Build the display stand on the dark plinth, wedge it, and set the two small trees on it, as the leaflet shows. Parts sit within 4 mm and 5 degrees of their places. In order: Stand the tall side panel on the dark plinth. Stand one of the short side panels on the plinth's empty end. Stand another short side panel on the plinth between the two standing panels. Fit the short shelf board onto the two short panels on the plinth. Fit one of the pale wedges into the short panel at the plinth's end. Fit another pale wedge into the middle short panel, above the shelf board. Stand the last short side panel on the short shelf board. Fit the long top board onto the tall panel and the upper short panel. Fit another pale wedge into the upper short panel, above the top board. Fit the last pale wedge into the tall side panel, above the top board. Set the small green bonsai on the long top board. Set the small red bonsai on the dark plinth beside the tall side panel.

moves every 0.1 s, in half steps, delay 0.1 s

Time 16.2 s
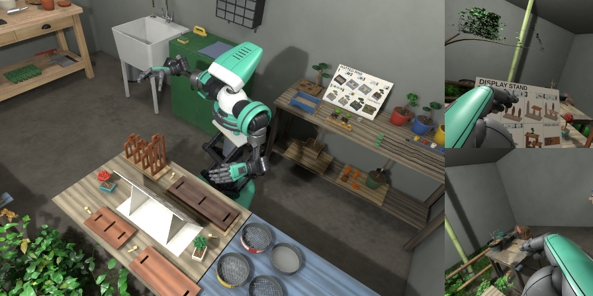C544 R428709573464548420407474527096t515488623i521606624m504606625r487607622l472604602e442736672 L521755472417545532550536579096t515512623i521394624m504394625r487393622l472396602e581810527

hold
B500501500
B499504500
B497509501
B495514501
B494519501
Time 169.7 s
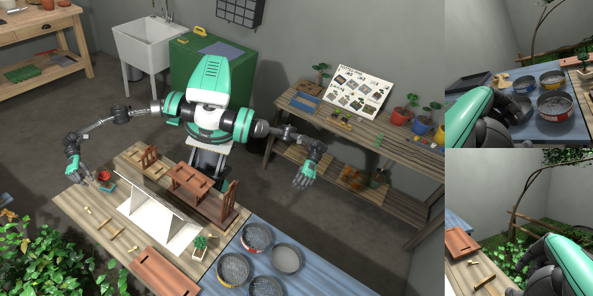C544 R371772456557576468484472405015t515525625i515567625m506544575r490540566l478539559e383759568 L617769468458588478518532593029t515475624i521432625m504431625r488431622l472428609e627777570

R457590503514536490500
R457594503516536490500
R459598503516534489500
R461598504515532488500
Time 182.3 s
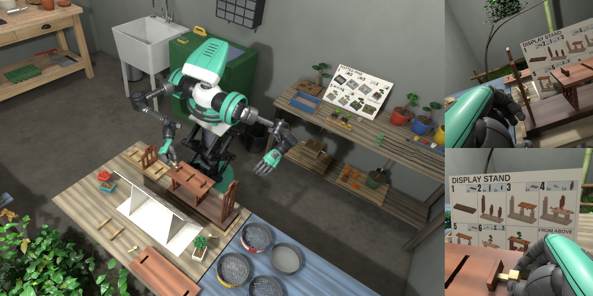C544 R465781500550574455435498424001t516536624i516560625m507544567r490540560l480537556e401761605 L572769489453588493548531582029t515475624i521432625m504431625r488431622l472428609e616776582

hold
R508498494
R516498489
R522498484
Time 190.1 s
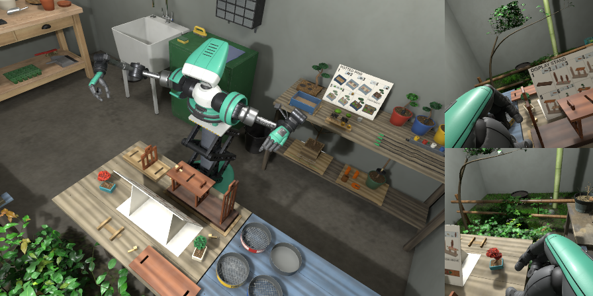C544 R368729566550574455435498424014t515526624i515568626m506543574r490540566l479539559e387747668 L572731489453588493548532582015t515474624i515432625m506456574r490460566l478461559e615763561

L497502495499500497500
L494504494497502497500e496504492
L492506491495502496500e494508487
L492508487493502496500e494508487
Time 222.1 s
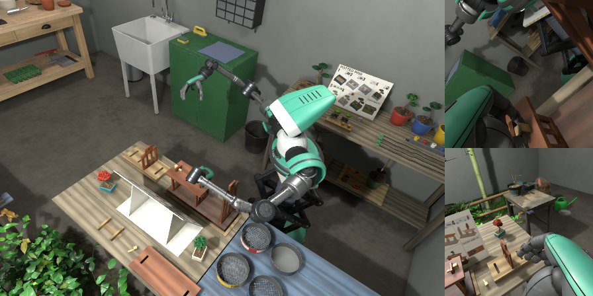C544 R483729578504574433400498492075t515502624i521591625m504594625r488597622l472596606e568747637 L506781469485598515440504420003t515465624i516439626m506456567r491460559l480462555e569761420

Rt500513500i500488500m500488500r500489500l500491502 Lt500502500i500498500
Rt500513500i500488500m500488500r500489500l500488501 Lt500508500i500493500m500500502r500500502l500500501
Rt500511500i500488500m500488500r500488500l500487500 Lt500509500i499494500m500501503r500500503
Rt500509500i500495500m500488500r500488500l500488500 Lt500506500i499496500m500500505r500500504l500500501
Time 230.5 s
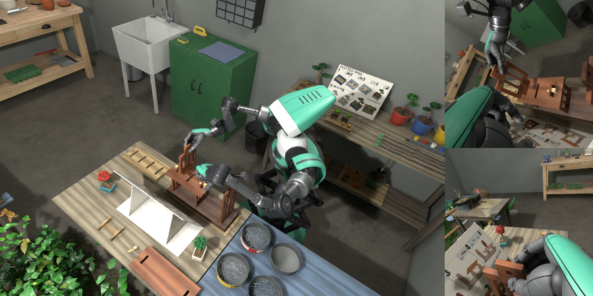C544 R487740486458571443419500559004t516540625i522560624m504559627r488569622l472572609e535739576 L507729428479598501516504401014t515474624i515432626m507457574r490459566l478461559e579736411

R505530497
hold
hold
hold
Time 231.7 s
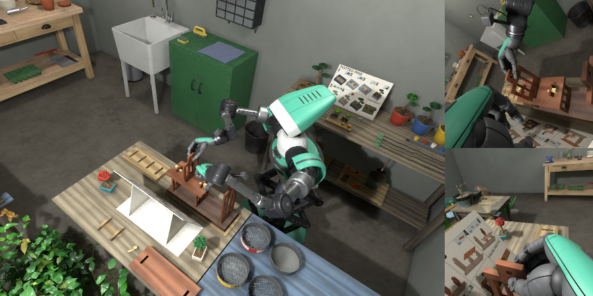C544 R490750484458572445418497558004t516540625i522560624m504559627r488569622l472572609e534743577 L507729428479598501516504401014t515474624i515432626m507457574r490459566l478461559e579736411

R500500500
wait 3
R502508501
R502516501
R500522500
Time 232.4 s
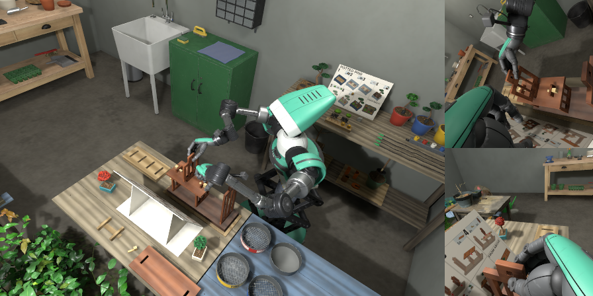C544 R490751484458572445418497558004t516540625i522560624m504559627r488569622l472572609e534744577 L507729428479598501516504401014t515474624i515432626m507457574r490459566l478461559e579736411

R500520500
hold
hold
hold
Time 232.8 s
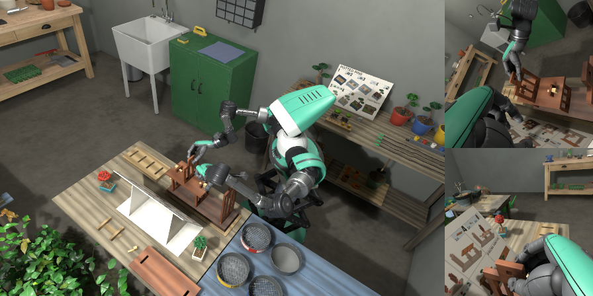C544 R490755484458572445418497558004t516540625i522560623m505559627r488569622l472572609e534746577 L507729428479598501516504401014t515474624i515432626m507457574r490459566l478461559e579736411

R500502500t498506497i499490496m500492496
Rt499502499i500497499m500497499
Rt500501500i500501500m500501500r500501500l500501500
Rt500501500i500503501m500503501r500502500l500502500
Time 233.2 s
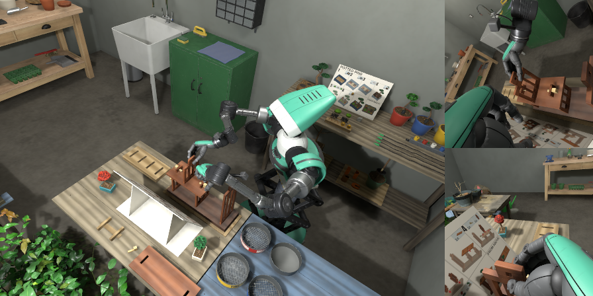C544 R490755484458572445418497558006t516537625i522559623m504558626r488569622l472572609e534746577 L507729428478598501516504401014t515474624i515432626m507457574r490459566l478461559e579736411

Rt500500499i500503500m500503500r500503500l500503500
R503496503t500499499i500503500m500503500r500503500l500503500
R512480515t500493499i500506500m500505499r500505500l500505500
R520462530t499487499i500512501m500508499r500509500l501507500e503480524
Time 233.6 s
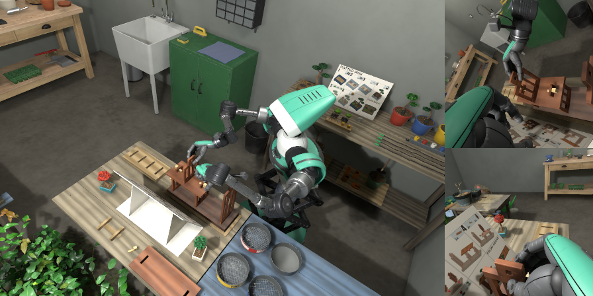C544 R491755484458572445418497558011t516537624i522563624m504562627r488572622l472575609e534746577 L507729428479598501516504401014t515474624i515432626m507457574r490459566l478461559e579736411

R521454551t499489500i499510501r500506500l500506500e505478542
R515456568i499506501r500502500l500502500e508484558
R502464589i499500501m500501500r500497500l500499500e513496576
R490472602i499498501r500496500l500497500e521502591
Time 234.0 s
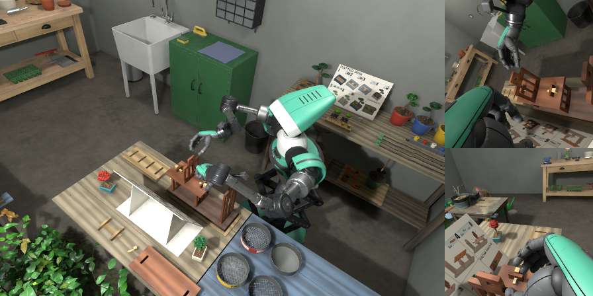C544 R494746496458572445418497558031t515525624i522574625m504570626r488579622l472581609e535743585 L507729428478598501516504401014t515474624i515432626m507457574r490459566l478461559e579736411

R485476611i499497500r500495500l500496500
R485474611i500496500r500496500l500495500
R487478609r500495500l500495500
R485476609r500496500l500496500e546506589
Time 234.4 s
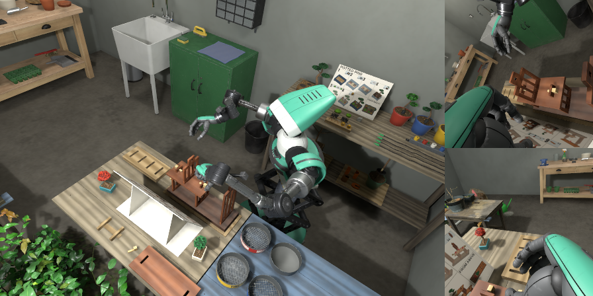C544 R491741518458572445418497558030t515525624i521570625m504569626r488573622l472576609e540744604 L507729428479598501516504401014t515474624i515432626m507457574r490459566l478461559e579736411

R485478611l500497500e552506585
R485476611l500498500e557502578
R485476611
R485474611
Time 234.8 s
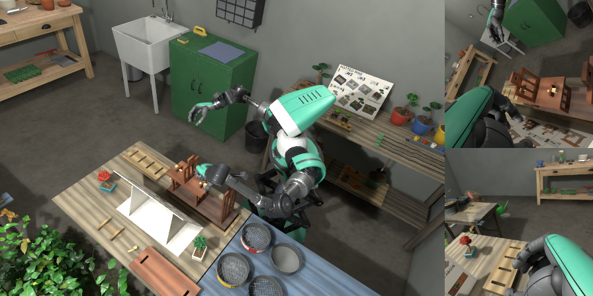C544 R488737540458572445418496558029t515525624i521569625m504569626r488570622l472572609e550745621 L507729428479598501516504401014t515474624i515432626m507457574r490459566l478461559e579736411

R485476611
R486478607498500499500
R486480599
R490480589
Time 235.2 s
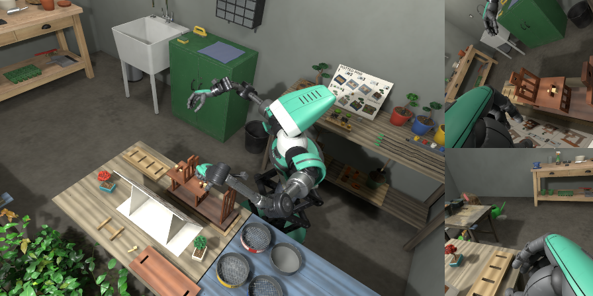C544 R485732562458572444418497558029t515525624i521569625m504569626r488570622l472572609e562747633 L507729428478598501516504401014t515474624i515432626m507457574r490459566l478461559e579736411

R491484571
R493488553
R495494528
hold
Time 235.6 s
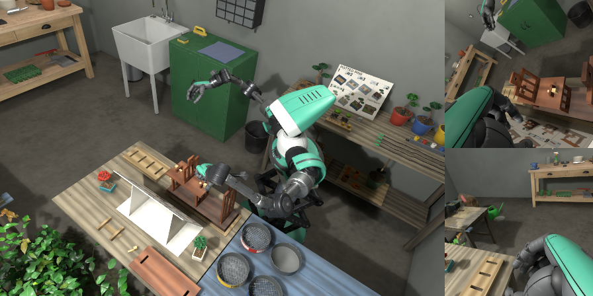C544 R483729576458572444418497558029t515525624i521569625m504569626r488570622l472572609e570747638 L507729428478598501516504401014t515474624i515432626m507457574r490459566l478461559e579736411

hold
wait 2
R500500500 L500500500
R498512499501500498500e492516497 L498512499e489520503
R496530499e481544494 L496530501498500499500e474550508
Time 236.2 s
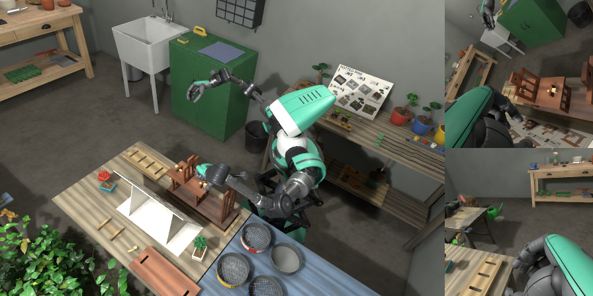C544 R483729576458572445418497558029t515525624i521569625m504569626r488570622l472572609e571747639 L507729428478598501516504401014t515474624i515432626m507457574r490459566l478461559e579736411

R494552498e477568492 L494552500499500497500e468574506
R494556498e478572495 L494554500e477570499
R496552499e478572495 L496552499e486564491
R500544500e473572491 L503544499e489556488
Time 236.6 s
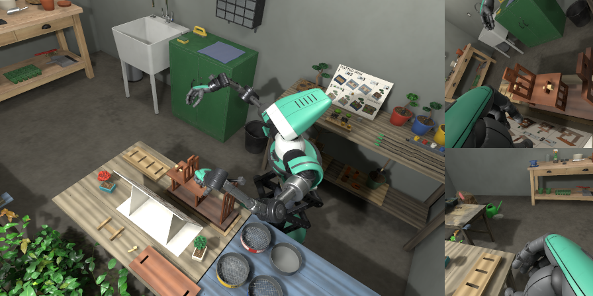C544 R482738576459573445418497558029t515525624i521569625m504569626r488570622l472572609e567758638 L505738428479598500516504401014t515474624i515432626m507457574r490459566l478461559e574748411

R503540499e472570491 L504540501e491552489
R504538499e470570490 L504538501e493550489
R504534501e465570486 L504534501e491546489
R506520502e456568479 L506520500e490538492
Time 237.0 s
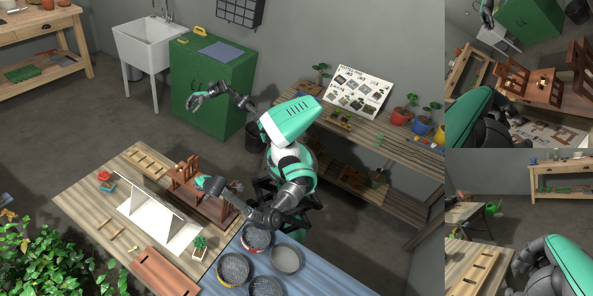C544 R482748576458572445418497558029t515525624i521569625m504569626r488570622l472572609e562773636 L506747428479598500516503401014t515474624i515432626m507457574r490459566l478461559e572759409

R506502500e463542479 L506502500499502502500
Re483518488
hold
L504502501
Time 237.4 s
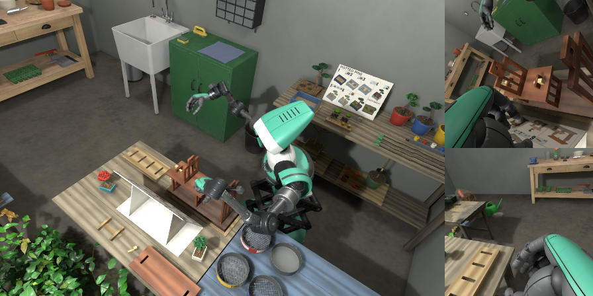C544 R482749576458572445418497558029t515525624i521569625m504569626r488570622l472572609e555782633 L506749428478598500515503401014t515474624i515432626m507457574r490459566l478461559e571764408

R500504500500500500500
Li500499500
Lt499509502i499488500m499499505r500500501
Lt499529501i500470497m498485526r499498517l501501507
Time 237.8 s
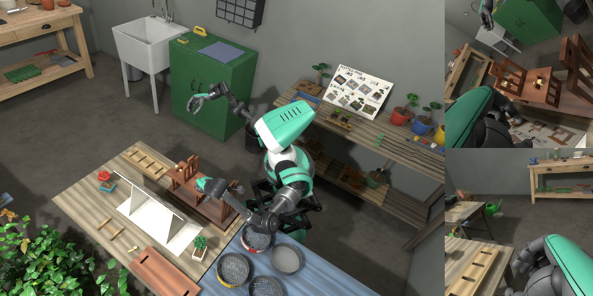C544 R483750576458572445418497558029t515525624i521569625m504569626r488570622l472572609e556782633 L507749428478598500515503401015t515474624i515432626m507457574r490459566l478461559e571764408

Lt499548492i502453489m497450540r496472543l499491532
Lt499547485i502455484m498428530r495432544l494455544
Lt500535482i504472488m499432509r497421522l489419520
Lt500518487i505484490m501461495r501442499l492427495
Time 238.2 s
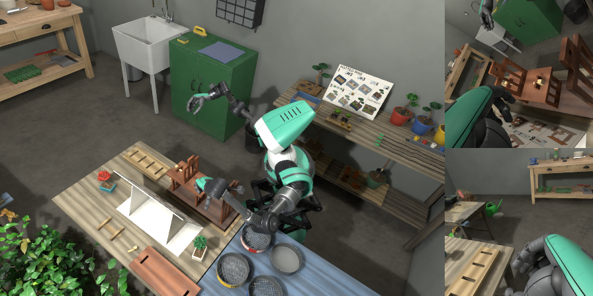C544 R483750576458572445418497558029t515525624i521569625m504569626r488570622l472572609e556782633 L507749428478598500515503401096t514518620i516387617m503413616r487434610l477452593e571764408

Lt501507493m501481493r502470489
Lt501502497r501486493l501487489
L501502498502496501500t501496504i500504504m500501503r500499501l502498499
L498504493503488499500i500504504m500504504e512498489
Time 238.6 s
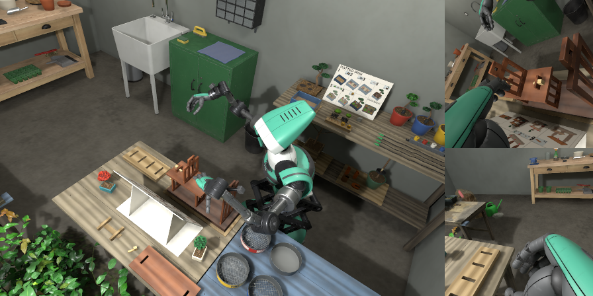C544 R483750576458572445418497558029t515525624i521569625m504569626r488570622l472572609e556782633 L507749428478598500515503401096t515536606i521371607m504371609r487372606l469379588e571764408

L494506485505480497500i500505504
L491508476507472498500t500498501i500502501e525502481
L488512473509466499500t500493504i500505503m500503501
L487510470509462499500t500499500i500501500m500501500
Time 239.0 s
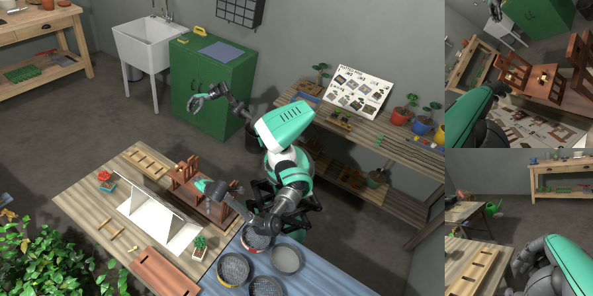C544 R483750576458572445418497558029t515525624i521569625m504569626r488570622l472572609e556782633 L506750426480598501528506404096t515532611i521376612m504375613r487375610l471380589e574764405

L485510470509462497500t500495503i500503502m500502501
L483508469509462497500t500503499i500498499m500499500
L480510470509462497500t500499500i500500501m500500501
L478510470509460499500t500503498i500498499m500499499
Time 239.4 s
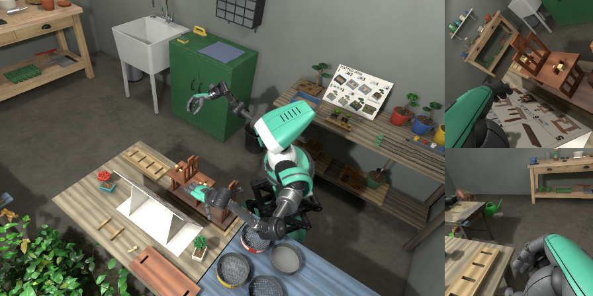C544 R483750576458572445418497558029t515525624i521569625m504569626r488570622l472572609e555782633 L502752419481598502552512416096t516527614i521378613m504377614r487376610l471380589e578766402

L478510470509460499500
L477510467509462497500
L477510467509462497500m500499500
L475512468509462499500
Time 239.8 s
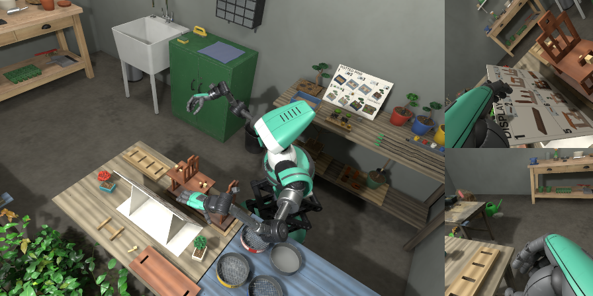C544 R483750576458572445418497558029t515525624i521569625m504569626r488570622l472572609e555782633 L498754413483598504574515434096t516530612i521376612m504376613r487376610l471380589e581768401

L475514468509462499500
L475514468509462497500
L473516466509462497500
L473518466507462498500
